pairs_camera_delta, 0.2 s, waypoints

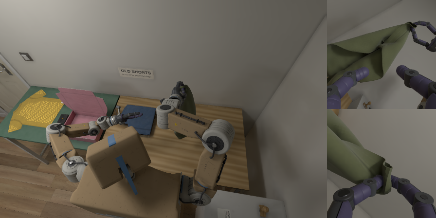R 101 -107 941, 30 -44 84, -32 -88 -35, 1, tips 0 -4 145, 0 14 147. L -147 31 1111, 96 -24 -13, -17 -15 -97, 40, tips 0 31 146, 0 -26 146. Base. Camera 2144, -5 -60 -80

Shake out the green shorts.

R: position x=-9 y=-8 z=-7 rotation rx=+0.0 ry=+0.0 rz=-0.2 grip=-1 thumb thumb_x=+0 thumb_y=+29 thumb_z=-20 index index_x=+0 index_y=-46 index_z=-33 | L: position x=-5 y=-1 z=+7 rotation rx=-7.1 ry=+3.9 rz=-1.2 grip=+10 thumb thumb_x=+0 thumb_y=+3 thumb_z=+1 index index_x=+0 index_y=-7 index_z=+0 | base forward=+0 left=+0 turn_left=+0.0
